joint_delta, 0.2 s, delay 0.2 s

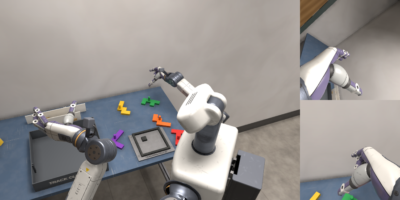R joints -10 50 34 91 34 -39 65, 523 -693 204, 75 8 -66, 33 -91 27, 72, tips 15 -12 123, 15 106 124, 6 44 74, -10 40 67, -21 39 60. L joints 72 36 -23 134 30 -90 134, 514 146 634, 67 -74 7, -74 -67 1, 96, tips 15 12 123, 21 -106 124, 4 -106 125, -13 -107 122, -28 -104 102. Torso joints 786. Camera 7 624 1220, 28 -71 -65, -92 -39 3

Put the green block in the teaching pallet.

R500501501482564465602499t500500500i500500500m500500500r500500500l500500500
